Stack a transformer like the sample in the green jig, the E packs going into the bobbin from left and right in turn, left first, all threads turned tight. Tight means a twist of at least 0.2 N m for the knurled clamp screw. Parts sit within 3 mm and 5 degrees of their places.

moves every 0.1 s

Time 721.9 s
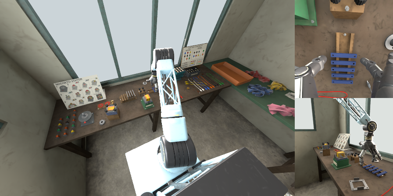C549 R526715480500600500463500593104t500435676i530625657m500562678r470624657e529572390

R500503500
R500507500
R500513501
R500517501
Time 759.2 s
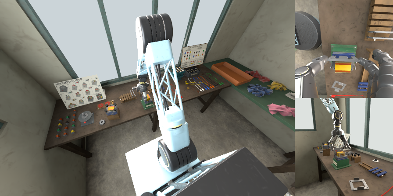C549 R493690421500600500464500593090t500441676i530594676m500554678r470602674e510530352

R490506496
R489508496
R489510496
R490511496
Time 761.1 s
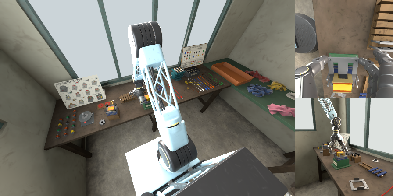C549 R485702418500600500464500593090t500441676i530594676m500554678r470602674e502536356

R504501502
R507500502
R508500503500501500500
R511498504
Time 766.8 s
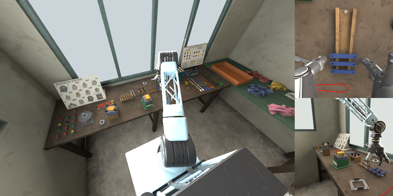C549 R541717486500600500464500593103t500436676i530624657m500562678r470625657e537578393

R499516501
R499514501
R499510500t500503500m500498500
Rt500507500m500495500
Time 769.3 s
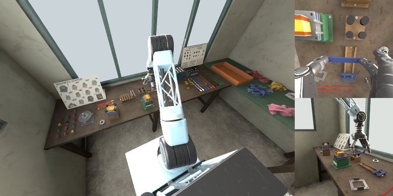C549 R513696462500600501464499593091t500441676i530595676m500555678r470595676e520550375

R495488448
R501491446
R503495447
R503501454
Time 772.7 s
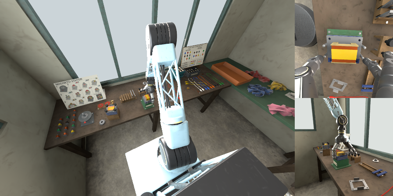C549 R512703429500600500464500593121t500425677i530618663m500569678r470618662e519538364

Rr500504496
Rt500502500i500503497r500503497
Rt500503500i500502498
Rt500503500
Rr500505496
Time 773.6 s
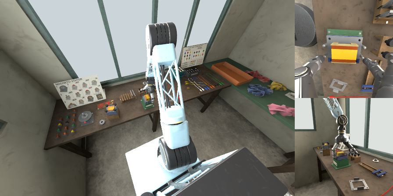C549 R512702429500600500464500593119t500428676i530624657m500569678r470625657e519537364

R499486500
R497479501
R490474503
R481476506
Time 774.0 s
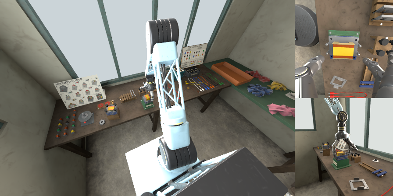C549 R510694429500600500464500593119t500428676i530624657m500569678r470625657e518533359

R469483510
R460492513t500502500m500499500
R455498517t500505500m500495500
R454502519
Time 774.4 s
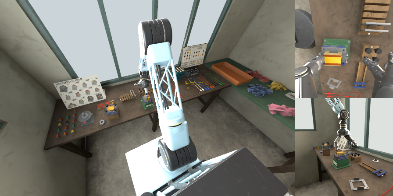C549 R495690435500600500464500593116t500429676i530624657m500568678r470625657e511535358

R453504521t500504500m500495500
R452505522m500496500
R453506522t500502500
R455506522t500503500
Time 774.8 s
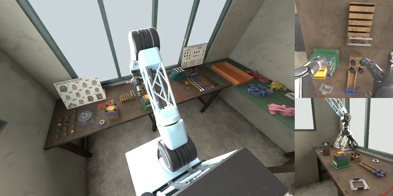C549 R475692444500600499464501593108t500432676i530624657m500563678r470625657e500543363

R458508520t500501500m500496500
R463511518501499500500t500504500i500496504m500491500r500497503
R473516513t500501500i500501500m500501500r500500499
R483519509m500503500r500500499
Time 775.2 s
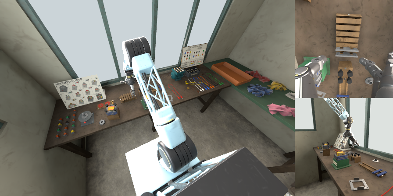C549 R460696451501600499463501593099t500435676i530623658m500557678r470623658e492554368

R492517504
R497513501r500502499
Rr500501500
R501502500
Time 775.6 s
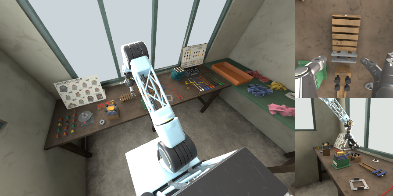C549 R457702452500600500463500593104t500435676i530624658m500562678r470626656e490558370

hold
hold
hold
R500502500
R500505500
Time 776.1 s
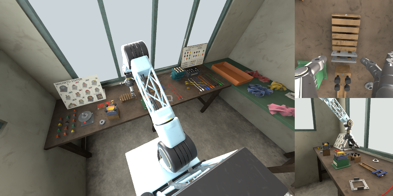C549 R458702452500600500463500593104t500435676i530624658m500562678r470624657e490558370

R500510500
R500514501
R500516501
R500516501
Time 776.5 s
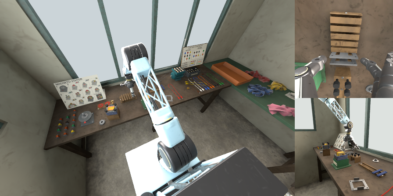C549 R458708453500600500463500593104t500435676i530624658m500562678r470624657e489561372

R500512500
R500508500t500502500i500501499m500498500
Rt500506500m500495500
Rt500509500m500491500
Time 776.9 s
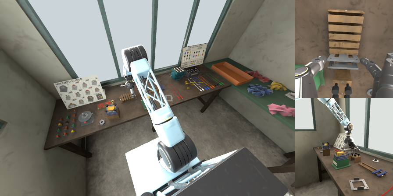C549 R458712453500600500463500593101t500436676i530623658m500561678r470624657e489564373

Rt500510500m500495500
Rt500503500m500495500
Rt500499500m500495500
Rt500504500i500498501m500485499r500497502
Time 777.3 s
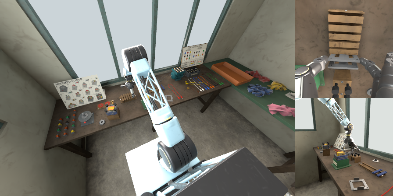C549 R458711453500600500463500593094t500440676i530623659m500557678r470624657e489564373

Rt500510500i500494505m500478498r500493506
Rt500513500i500491507m500478498r500490508
Rt500517500i500493505m500477498r500492506
R500498500t500517499i500495504r500494504
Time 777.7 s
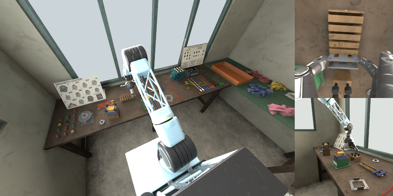C549 R457711453500600500463500593091t500440676i530611668m500553678r470612668e489564373

R500495500i500498501r500497502
R500486500
R500477499
R501466499i500496502m500476497
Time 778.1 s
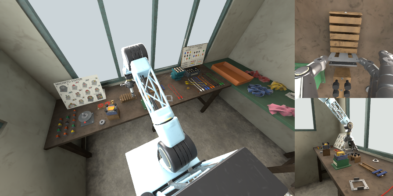C549 R457706453500600500463500593090t500441676i530608670m500554678r470605672e489560372

R504459498i500494504r500503498
R512458495
R522462489i500495503
R533470484i500499500r500502498
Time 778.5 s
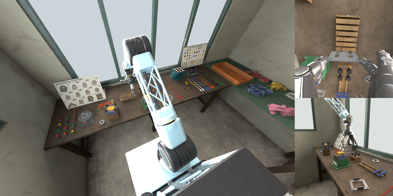C549 R462690450500600500463500593090t500441676i530603673m500554678r470606672e494549365

R540476480
R545480477i500499500
R547481476i500497501
R548483478i500496502
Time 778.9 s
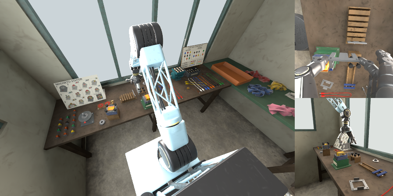C549 R480681441500600501463499593090t500441676i530601674m500554678r470602674e505535357

R548486480i500496502
R550491482i500496502
R552495484
R549500487
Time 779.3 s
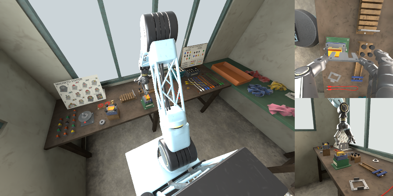C549 R501677433500600501463499593090t500441676i530596676m500554678r470602674e516527351

R542505490
R530512492
R518516494
R508515497
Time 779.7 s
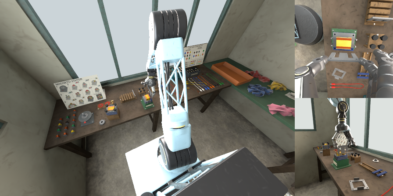C549 R515682430500600500463500593090t500441676i530596676m500554678r470602674e522527352

R501511499
R499505500
hold
R500499500
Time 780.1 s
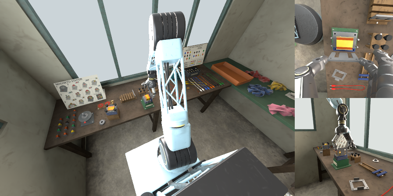C549 R515685430500600500463500593090t500441676i530596676m500554678r470602674e522528354

hold
hold
hold
R497501499
R494503498500501500500
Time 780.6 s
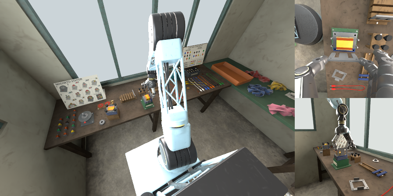C549 R515685429500600500463500593090t500441676i530596676m500554678r470602674e522528354

R492506498
R494507499
R498506500
R502503501
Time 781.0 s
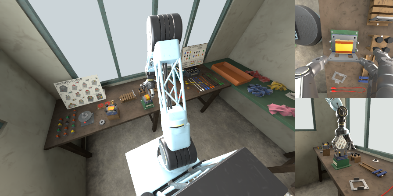C549 R512688429500600500464500593090t500441676i530596676m500554678r470602674e520530355

R506501502
R508501503
R509502503
R508502503
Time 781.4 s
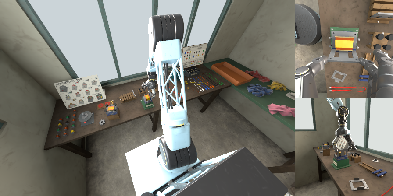C549 R516689430500600500464500593090t500441676i530596676m500554678r470602674e522530356

R509503504
R511505504
R513508505
R512510505
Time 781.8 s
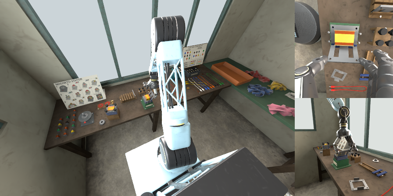C549 R520690432500600500464500593090t500441676i530596676m500554678r470602674e524532358

R511511504
R510512503
R508514503
R506514503
